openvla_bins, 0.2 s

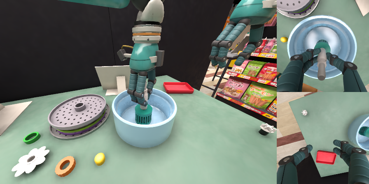R 267 -91 269, 0 86 50, -98 9 -17, 55, tips 0 -36 146, 12 35 147, -12 35 147. L 18 18 277, 0 86 50, 57 -42 71, 11, tips 0 15 145, 12 -13 146, -12 -14 146. Base. Head -11 30. Camera 251, 0 -87 -50

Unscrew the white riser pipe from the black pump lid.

128 128 128 128 128 128 111 128 128 128 128 128 128 128 128 128 127 128 128 128 54 85 0 128 128 128 128 128 128 128 128 128 128 128 128 128 128
